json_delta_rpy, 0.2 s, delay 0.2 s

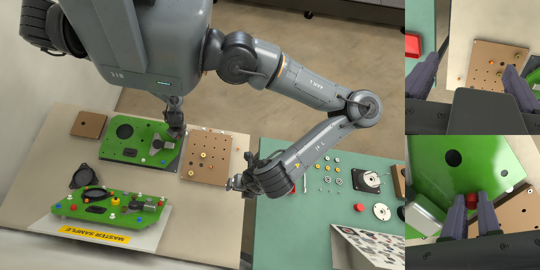R 10 54 58, 1 0 -100, -87 49 0, 18. L 280 369 320, 0 0 -100, 0 -100 0, 94. Base. Camera 451 206 1135, -40 -2 -92, -17 98 5

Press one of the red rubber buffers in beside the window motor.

{"right": {"grip": 0.00}}
